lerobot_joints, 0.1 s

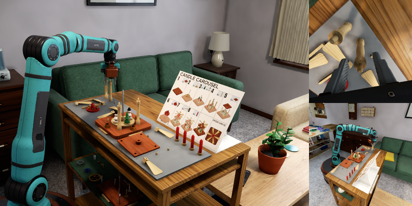R joints -28 12 89 0 78 144, 699 333 128, 0 0 -100, 90 -45 0, 44. Base. Camera -205 -1133 675, 61 70 -36, 77 -64 4
{"j1.pos": -27.6, "j2.pos": 12.3, "j3.pos": 89.3, "j4.pos": 0.0, "j5.pos": 78.3, "j6.pos": 144.0, "grip.pos": 40, "forward.pos": 0.0, "left.pos": 0.0, "turn_left.pos": 0.0}

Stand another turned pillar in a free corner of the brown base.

{"j1.pos": -27.6, "j2.pos": 12.1, "j3.pos": 89.5, "j4.pos": 0.3, "j5.pos": 78.0, "j6.pos": 144.0, "grip.pos": 7, "forward.pos": 0.1, "left.pos": 0.1, "turn_left.pos": 0.0}
